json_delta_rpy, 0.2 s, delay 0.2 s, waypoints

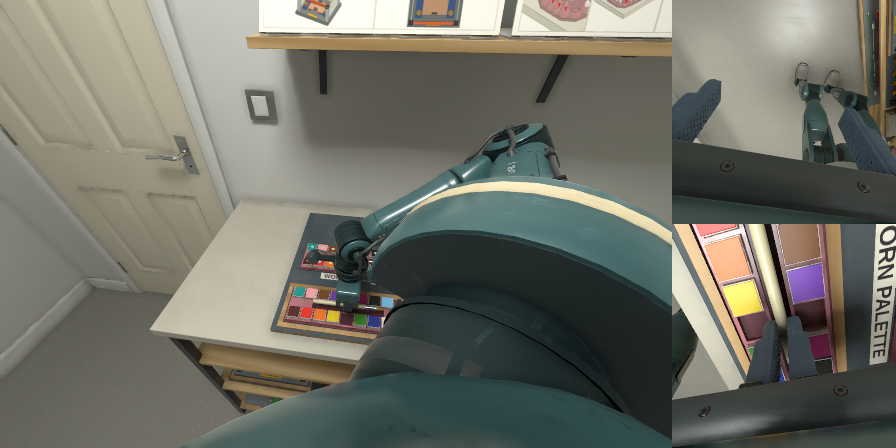R 264 -345 46, 0 1 -100, 51 -86 0, 9. L 347 350 357, 0 0 -100, 0 -100 0, 110. Base. Head -52 41. Camera 81 -66 589, 47 -59 -66, -78 -62 0

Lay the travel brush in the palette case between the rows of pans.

{"right": {"position": {"x": -0.5, "y": 0.7, "z": -12.4}, "rotation": {"roll": 0.2, "pitch": -0.2, "yaw": -0.1}, "grip": 0.00}, "left": {"position": {"x": 0.0, "y": 0.0, "z": -0.7}}, "base": {"forward": -0.1, "left": -0.1, "turn_left": 0.0}, "head": {"pan": 0.2, "tilt": 0.0}}
